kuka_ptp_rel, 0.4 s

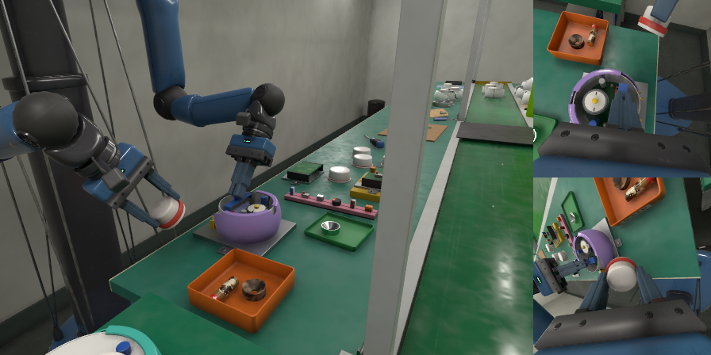R joints 2 -20 124 36 -91 -165, 352 -96 123, 20 58 -79, -16 -78 -61, 49. L joints -1 -7 108 38 -98 97, 394 74 97, 0 -62 -79, -100 1 0, 3. Torso joints 699. Base. Camera 798 -455 383, -49 79 -36, 85 52 -2

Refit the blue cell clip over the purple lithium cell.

R: GRIP(41.0)
L: PTP_REL {A1 0.08, A2 -0.15, A3 -3.00, A4 -0.24, A5 2.42, A6 -2.03}
L: GRIP(0.0)
